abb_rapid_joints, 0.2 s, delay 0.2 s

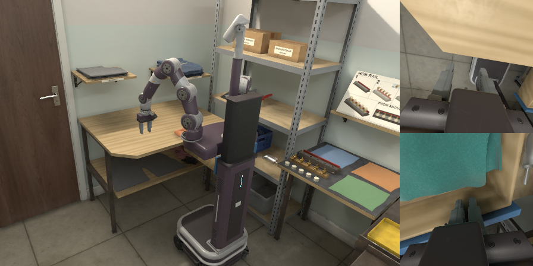R joints 55 -13 96 99 -115 16 61, 110 -357 754, -16 -21 -96, 1 -98 21, 12. L joints 27 15 11 121 2 30 -29, 353 331 950, 4 0 -100, 0 -100 0, 45. Torso joints 680. Base. Camera -1127 1117 1744, 69 -58 -43, -62 -78 6
T_ROB_R: MoveAbsJ [54.7,-13.1,96.3,99.2,-114.7,16.2,61.0], vmax, fine, tool0;
T_ROB_R: g_MoveTo 12.0;
T_ROB_L: MoveAbsJ [26.7,14.9,11.5,121.3,2.4,30.3,-28.9], vmax, fine, tool0;
T_ROB_L: g_MoveTo 44.7;
Set_torso [679.7];
Set_base [0.0,0.0,0.0];

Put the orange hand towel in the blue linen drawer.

T_ROB_R: MoveAbsJ [52.1,-9.5,85.8,107.3,-117.6,16.5,66.7], vmax, fine, tool0;
T_ROB_L: MoveAbsJ [26.7,13.6,14.1,119.8,2.4,30.4,-28.9], vmax, fine, tool0;
Set_torso [680.8];
Set_base [0.1,0.0,0.0];
